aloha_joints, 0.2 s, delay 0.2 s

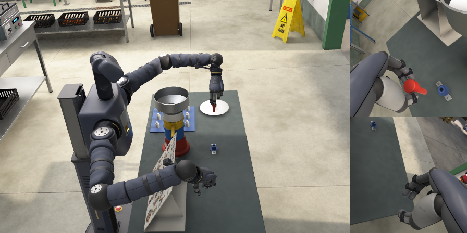R joints 91 83 -76 94 118 -76 -43, 476 -410 304, 1 4 -100, 58 82 4, 27, tips 15 26 124, 24 67 125, 6 68 125, -10 40 66, -21 39 59. L joints 97 52 -88 76 127 -85 -69, 553 258 293, 0 0 -100, 8 100 0, 20, tips 15 -28 124, 23 -63 126, 6 -63 125, -10 -42 57, -22 -41 51. Torso joints 639. Base. Camera 486 -1438 1336, -7 83 -55, 100 4 -7
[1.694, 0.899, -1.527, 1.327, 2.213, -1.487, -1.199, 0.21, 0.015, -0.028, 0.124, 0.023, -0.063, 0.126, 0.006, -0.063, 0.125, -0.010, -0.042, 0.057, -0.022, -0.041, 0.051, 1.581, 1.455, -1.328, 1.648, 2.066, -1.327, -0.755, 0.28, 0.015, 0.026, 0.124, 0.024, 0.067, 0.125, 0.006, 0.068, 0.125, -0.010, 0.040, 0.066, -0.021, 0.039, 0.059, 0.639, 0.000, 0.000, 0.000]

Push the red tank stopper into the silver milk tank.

[1.853, 0.831, -1.485, 1.136, 2.265, -1.730, -1.213, 0.05, 0.016, -0.043, 0.120, 0.022, -0.057, 0.124, 0.006, -0.056, 0.122, -0.010, -0.044, 0.056, -0.021, -0.041, 0.051, 1.581, 1.455, -1.328, 1.648, 2.066, -1.326, -0.755, 0.28, 0.015, 0.025, 0.124, 0.024, 0.067, 0.125, 0.006, 0.068, 0.125, -0.010, 0.040, 0.066, -0.021, 0.039, 0.058, 0.639, 0.000, 0.000, 0.000]
